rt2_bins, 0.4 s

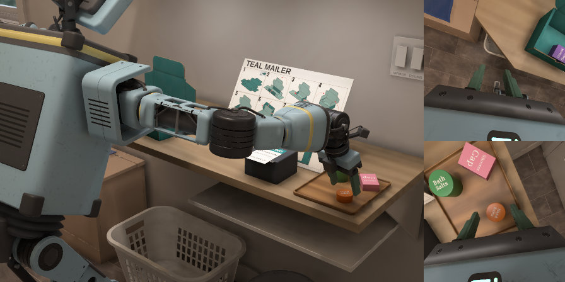R 391 -717 49, 32 -12 -94, -34 -94 1, 69. L 394 319 159, 35 -1 -94, 0 -100 1, 41. Base. Camera -896 -1200 738, 75 54 -38, 58 -82 -2

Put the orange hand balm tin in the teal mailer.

0 128 128 114 129 126 128 96 128 128 128 128 128 128 161 128 128 128
